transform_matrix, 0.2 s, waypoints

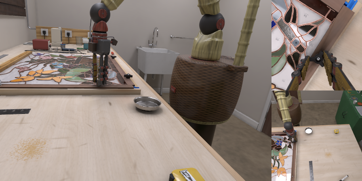R 640 115 966, 0 0 -100, -56 83 0, 40. Camera 701 966 1209, -26 -91 -32, -97 24 9
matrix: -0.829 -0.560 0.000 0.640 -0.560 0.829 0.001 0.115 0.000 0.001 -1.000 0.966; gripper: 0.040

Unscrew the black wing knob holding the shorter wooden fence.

matrix: -0.461 -0.887 -0.002 0.642 -0.887 0.461 -0.001 0.116 0.001 0.001 -1.000 0.966; gripper: 0.031
